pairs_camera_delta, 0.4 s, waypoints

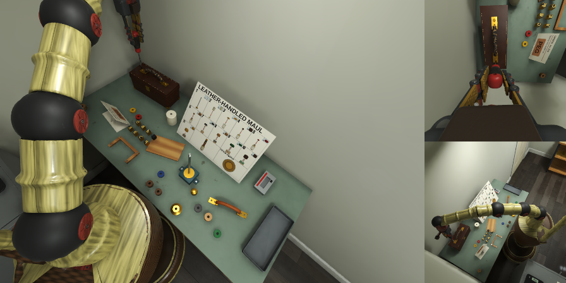R -358 -480 889, -13 49 86, -53 70 -48, 31. Base. Camera 886, 12 -49 -87

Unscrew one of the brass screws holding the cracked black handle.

position x=+2 y=+1 z=-1 rotation rx=-5.5 ry=+20.6 rz=+36.1 grip=-9
